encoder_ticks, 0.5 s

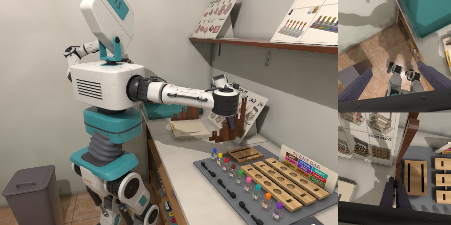R joints 73 89 -72 118 -109 83 -111, 416 -479 942, 27 -22 -94, -62 -78 0, 8. L joints 123 61 -91 116 -62 107 -90, 351 266 1116, 0 0 -100, 50 -86 0, 128. Torso joints 359. Base. Camera -590 -781 1407, 77 53 -36, 57 -82 -1
2876,3062,1225,3392,809,2992,782,8,3448,2738,1016,3367,1340,3270,1020,128,359,0,0,2048

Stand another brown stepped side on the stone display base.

2974,2827,1143,3438,780,3133,1083,0,3448,2739,1016,3368,1340,3270,1020,128,359,0,0,2048
